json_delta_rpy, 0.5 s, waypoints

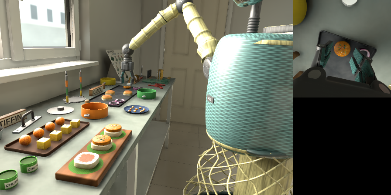R 516 -704 53, 0 0 -100, -93 36 0, 62. Camera 640 855 331, -17 -95 -24, -99 16 5

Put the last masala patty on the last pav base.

{"arm": {"position": {"x": -0.4, "y": -1.0, "z": -27.3}}}
